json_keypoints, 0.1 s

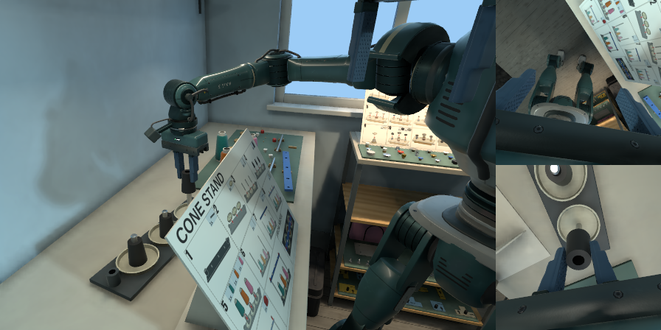R 461 -464 955, -2 0 -100, 56 -83 -1, 31. L 352 -9 1257, 0 0 -100, 0 -100 0, 110. Base. Camera 635 187 1295, -43 -80 -42, -89 46 3
{"right": {"points": [463.1, -464.5, 1074.8, 446.9, -442.9, 955.1, 475.6, -485.5, 954.6]}, "left": {"points": [351.9, -8.8, 1377.3, 351.9, -73.9, 1257.3, 351.9, 56.1, 1257.2]}, "base": [0.0, 0.0, 0.000]}

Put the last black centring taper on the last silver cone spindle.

{"right": {"points": [462.9, -464.7, 1064.7, 448.3, -445.6, 944.9, 473.8, -483.3, 944.5]}, "left": {"points": [352.1, -8.7, 1377.2, 352.1, -73.8, 1257.2, 352.0, 56.2, 1257.1]}, "base": [0.1, 0.1, 0.000]}
